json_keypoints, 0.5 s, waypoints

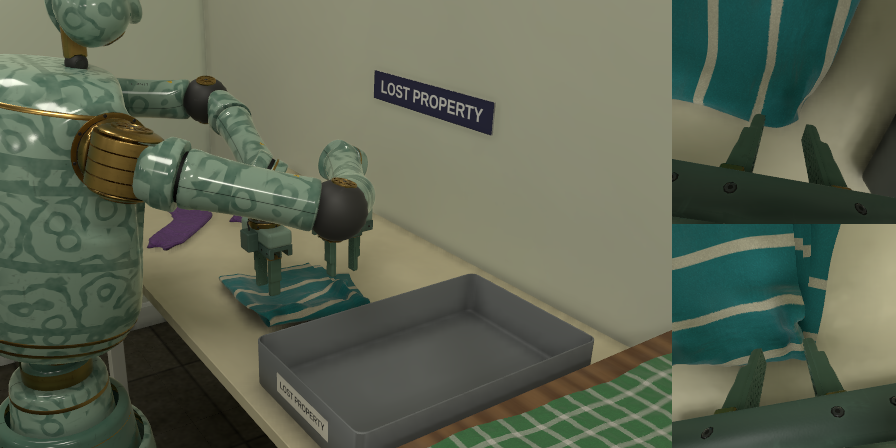R 516 -171 83, 0 -1 -100, 100 0 0, 40. L 358 -160 83, 1 -1 -100, -2 -100 1, 40. Base. Camera -235 -1272 704, 52 77 -37, 83 -55 1
{"right": {"points": [515.6, -169.7, 203.0, 486.3, -170.7, 82.9, 546.1, -170.9, 83.2]}, "left": {"points": [356.9, -158.9, 202.9, 357.1, -190.3, 83.3, 358.2, -130.6, 82.5]}, "base": [0.0, 0.0, 0.000]}

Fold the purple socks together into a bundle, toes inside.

{"right": {"points": [463.2, -144.8, 290.7, 430.9, -147.0, 170.8, 494.7, -144.4, 170.6]}, "left": {"points": [409.1, -42.8, 291.0, 397.5, -73.8, 171.1, 421.7, -12.7, 171.0]}, "base": [0.0, -0.1, 0.000]}
